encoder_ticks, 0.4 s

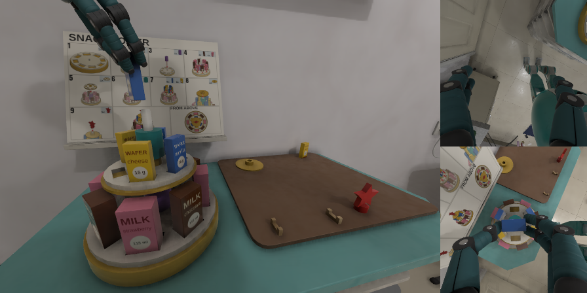R joints 135 30 -106 74 -65 103 55, 487 -84 321, 3 -50 -86, -100 -8 1, 31, tips 0 -24 145, 12 24 146, -12 24 146. L joints 93 102 -52 126 -60 101 -38, 312 325 322, 0 0 -100, 0 -100 0, 126, tips 0 75 145, 12 -74 147, -12 -74 147. Torso joints 470. Base. Head -35 18. Camera 184 -53 264, 78 -54 -31, -57 -82 0
3578,2389,844,2885,1308,3225,2671,31,0,-24,145,12,24,146,-12,24,146,3106,3214,1458,3484,1361,3200,1612,126,0,75,145,12,-74,147,-12,-74,147,470,0,0,2048,1652,2253

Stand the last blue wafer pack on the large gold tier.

3549,2302,849,2835,1314,3207,2720,16,0,-13,142,12,14,143,-12,15,144,3106,3214,1458,3484,1361,3199,1612,126,0,75,145,12,-74,147,-12,-74,147,470,0,0,2048,1654,2253
